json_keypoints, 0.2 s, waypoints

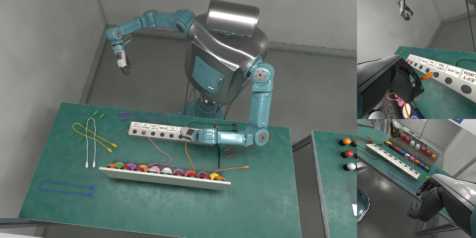R 367 -401 189, -16 20 -97, 77 64 1, 10, tips 18 29 106, 18 65 107, 7 43 74. L 449 139 169, 3 1 -100, -20 98 0, 0, tips 19 -36 107, 20 -48 108, 6 -45 62. Base. Camera 801 345 1293, -33 -26 -91, -67 74 3
{"right": {"points": [386.3, -425.1, 305.0, 355.6, -410.3, 189.0, 378.3, -391.4, 189.1], "thumb": [17.8, 29.2, 106.2], "index": [17.6, 64.6, 107.5], "middle": [6.6, 43.0, 74.0]}, "left": {"points": [444.9, 138.3, 288.9, 446.7, 149.3, 169.0, 450.8, 129.7, 168.9], "thumb": [19.3, -36.4, 106.7], "index": [19.5, -48.3, 107.8], "middle": [6.1, -45.1, 62.5]}, "base": [0.0, 0.0, 0.000]}

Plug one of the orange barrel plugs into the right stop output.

{"right": {"points": [385.3, -425.0, 305.3, 355.0, -410.6, 189.2, 377.9, -391.5, 189.4], "thumb": [17.6, 28.6, 106.3], "index": [17.8, 65.2, 107.6], "middle": [6.6, 43.1, 74.2]}, "left": {"points": [461.4, 84.0, 286.4, 486.9, 96.7, 169.3, 489.2, 76.9, 169.4], "thumb": [21.2, -61.9, 87.6], "index": [25.6, -26.2, 86.6], "middle": [6.1, -44.7, 62.1]}}
